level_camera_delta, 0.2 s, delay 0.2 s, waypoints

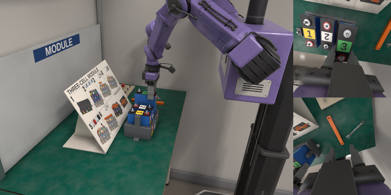R 48 424 1262, 0 100 1, 43 -1 91, 46. L 38 480 1017, 0 100 0, 24 0 97, 40. Base. Camera 1435, 1 44 90, 100 -3 0

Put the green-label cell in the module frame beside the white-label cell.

R501500500 L500538500500500500490 B500500500
